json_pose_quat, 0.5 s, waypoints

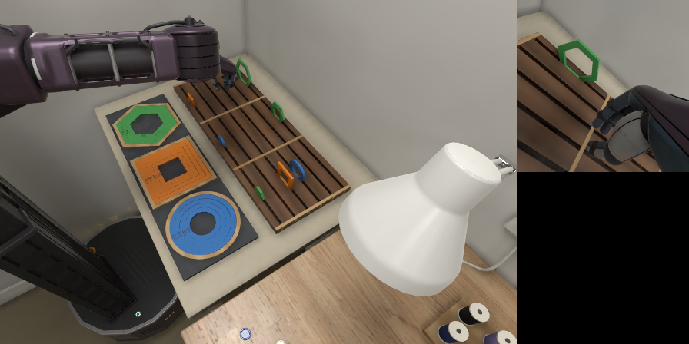R 546 -119 965, -14 2 -99, 94 -30 -14, 15, tips 13 25 105, 20 53 106, 6 53 105, -8 34 55, -18 33 50. Base. Camera 78 -711 1567, 42 40 -82, 68 -73 -1
{"arm": {"position": [0.546, -0.119, 0.965], "rotation": [0.049, -0.804, -0.590, 0.052], "gripper": 0.015, "thumb": [0.013, 0.025, 0.105], "index": [0.020, 0.053, 0.106], "middle": [0.006, 0.053, 0.105], "ring": [-0.008, 0.034, 0.055], "little": [-0.018, 0.033, 0.050]}, "base": [0.000, 0.000, 0.000]}

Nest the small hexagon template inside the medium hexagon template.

{"arm": {"position": [0.682, -0.069, 0.988], "rotation": [0.000, -0.793, -0.609, -0.001], "thumb": [0.013, 0.026, 0.105], "little": [-0.017, 0.033, 0.050]}}
